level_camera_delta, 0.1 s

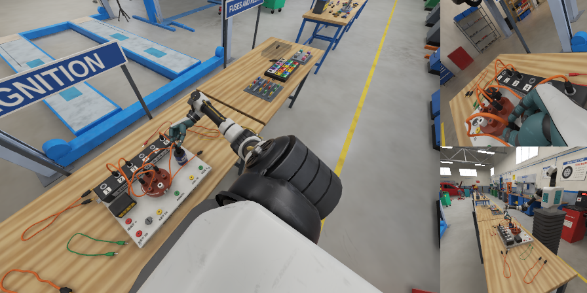R -205 554 395, -6 41 -91, -99 12 12, 3, tips 15 33 124, 16 58 126, 6 44 74, -10 40 66, -21 39 60. Base. Head -52 55. Camera 736, 0 82 57, 100 0 0

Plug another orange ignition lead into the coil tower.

R500500500500500500497t500512496i502485496m500500498r500500498l501500498 B500500500
